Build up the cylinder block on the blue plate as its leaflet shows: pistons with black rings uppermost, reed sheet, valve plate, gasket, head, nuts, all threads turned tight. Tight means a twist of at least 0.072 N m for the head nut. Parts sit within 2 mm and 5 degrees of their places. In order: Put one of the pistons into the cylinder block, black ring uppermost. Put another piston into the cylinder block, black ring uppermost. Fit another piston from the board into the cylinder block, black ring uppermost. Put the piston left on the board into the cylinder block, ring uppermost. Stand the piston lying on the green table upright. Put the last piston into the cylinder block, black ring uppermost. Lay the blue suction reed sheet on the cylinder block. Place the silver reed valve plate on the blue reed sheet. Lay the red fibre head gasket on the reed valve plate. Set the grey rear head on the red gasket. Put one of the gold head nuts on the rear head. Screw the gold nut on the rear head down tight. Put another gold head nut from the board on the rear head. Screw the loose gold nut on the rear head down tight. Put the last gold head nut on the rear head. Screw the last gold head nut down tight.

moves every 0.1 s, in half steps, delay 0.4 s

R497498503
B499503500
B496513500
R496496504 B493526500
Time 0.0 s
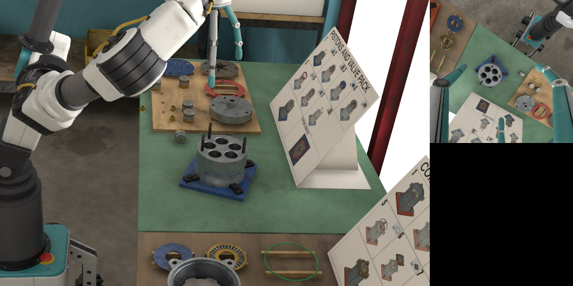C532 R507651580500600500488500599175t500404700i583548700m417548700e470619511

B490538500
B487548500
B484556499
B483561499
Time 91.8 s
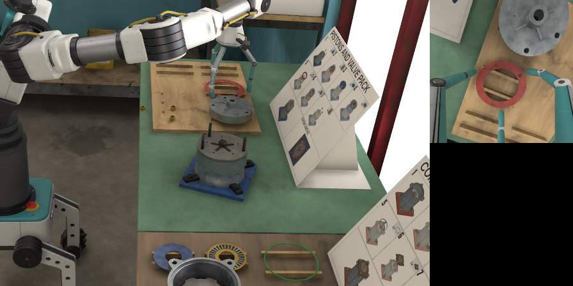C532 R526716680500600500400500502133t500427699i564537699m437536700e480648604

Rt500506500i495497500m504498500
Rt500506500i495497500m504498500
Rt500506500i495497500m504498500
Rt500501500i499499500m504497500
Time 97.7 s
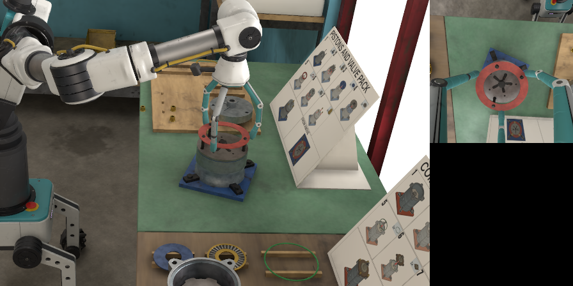C532 R521692572500600499538501593120t500436699i557534700m442534699e439647547

R497522503501500499500
R497522503i499498500
Rt500501500i500499500m501500500
Rt500499500i500501500m499500500
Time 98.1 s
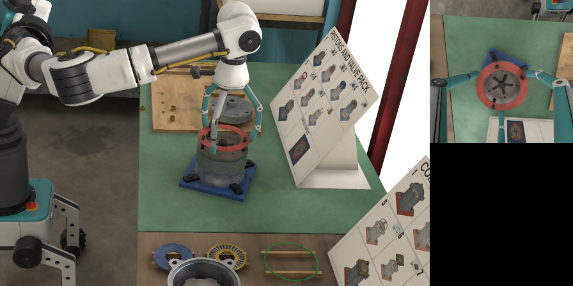C532 R521695572499600499538501593120t500436699i557534700m442534699e439648547

Rt500498500i501501500m499501500
Rt500498500i502501500m498501500
R497498500t500497500i503501500m497502500
Rt500493500i505503500m495503500
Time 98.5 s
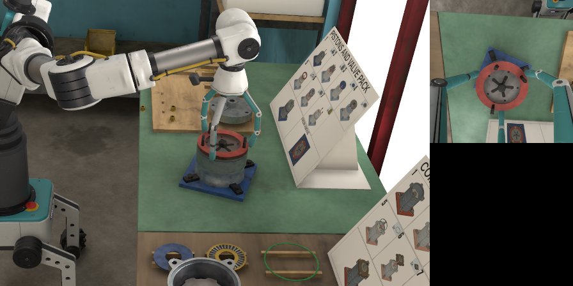C532 R521699572500600500538500593120t500435699i558534700m441534699e438650546

Rt500493500m496502500
Ri502501500m499500500
Rt500499500
hold
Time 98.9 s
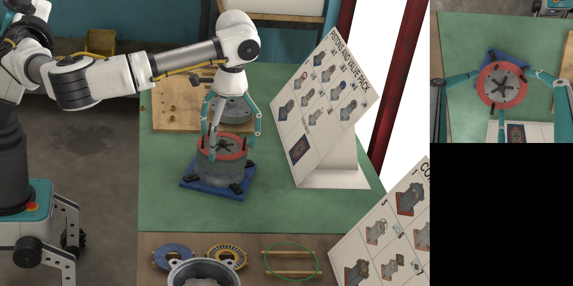C532 R521699572500600500538500593126t500432699i560535700m439536699e438650546

hold
R497478503
R497458503
R499424507
R500404521e520454532
R506408562500498500500
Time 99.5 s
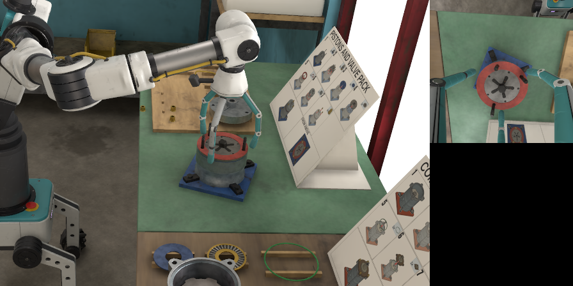C532 R521699572500600500538500593134t500426699i563537700m437537699e438650546

R510430609500496500500
R514458648500494500500
R517480669500492500500
R517492678500492500500e563470573
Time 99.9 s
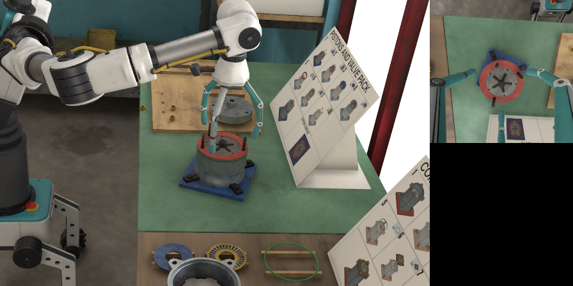C532 R521688573500600500538500593134t500426699i563537700m437537699e440644549

R516498679500492500500e563472579
R517506680500494500500e565476586
R517516678500494500500e567484590
R518536670501494499500e564496585
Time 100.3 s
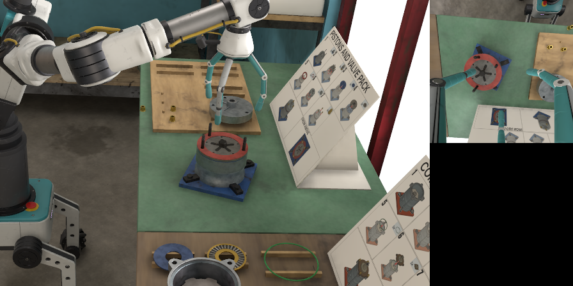C532 R524682595500600500535500594134t500426699i563537700m437537699e449638559

R515556659503494500500e561508579
R511576628503494500500
R506588595503494500500
R503584557
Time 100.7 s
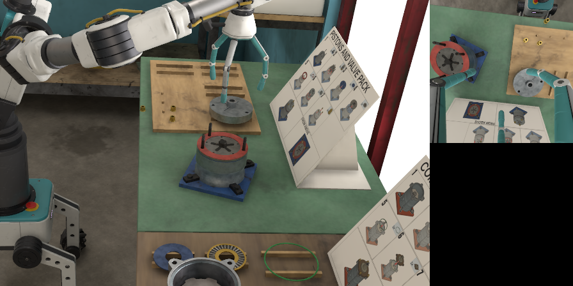C532 R527683622500600499531501595134t500426699i563537700m437537699e459634573

R500568530
R498546514
R499532504
R499518501
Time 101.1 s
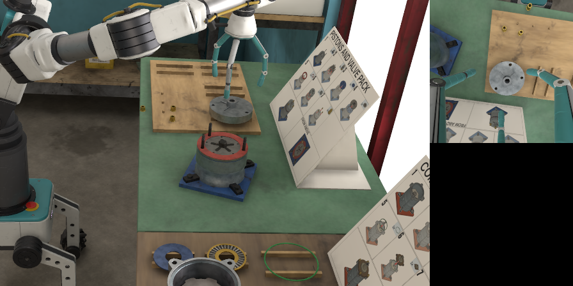C532 R530695642499600500528501596134t500426699i563537700m437537699e466637581

R497510500
hold
hold
hold
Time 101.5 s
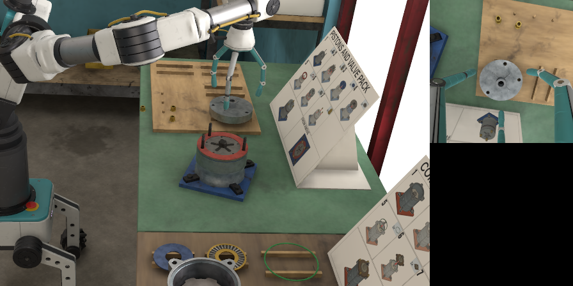C532 R530703644500600500528500596134t500426699i563537700m437537699e467640580

hold
R497508503
R496520502
R497532500
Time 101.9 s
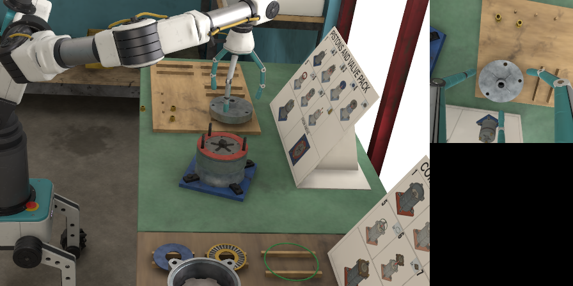C532 R530704644500600501528500596134t500426699i563537700m437537699e467640580

R497538500
R497538500
R497532503
R496522502
hold
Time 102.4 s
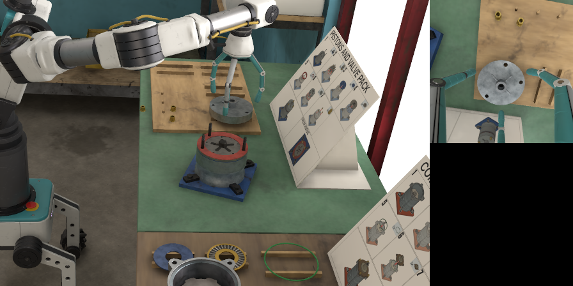C532 R530709644500600500528500596134t500426699i563537700m437537699e468642579

hold
R499498501t500504501i498499500m503498501
Rt500507501i496498500m505497501
Rt500506500i496498500m505497500
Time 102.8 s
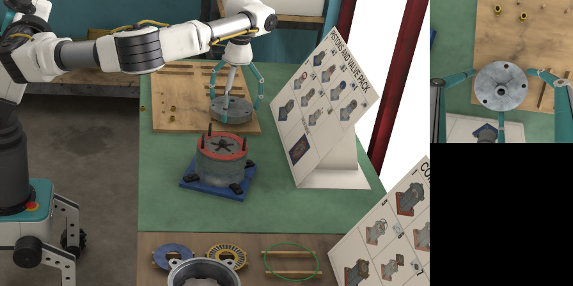C532 R529713644500600500528500596134t500426699i563537700m437537699e468644579

Rt500504500i496498500
Rt500504500i496497500m503498500
Rt500499500i496497500m500501500
Rt500499500i496497500
